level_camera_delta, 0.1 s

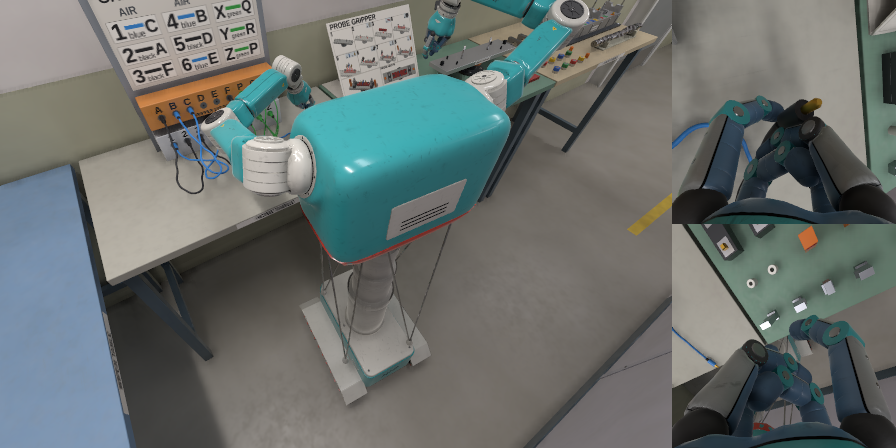R 316 480 1110, -15 98 14, 72 21 -67, 0, tips 0 18 95, 15 0 123, 0 -16 66, -15 0 123. L -102 658 1083, 19 84 50, 29 -54 79, 0, tips 0 -18 95, 10 0 121, 0 16 67, -6 0 120. Base. Camera 1597, 1 78 62, 100 -1 0

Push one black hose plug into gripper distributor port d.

Rt500505489i500500500m500500509r500500500 L513535511500509500500t500494490i487500492m500501509r513500492 B500500500
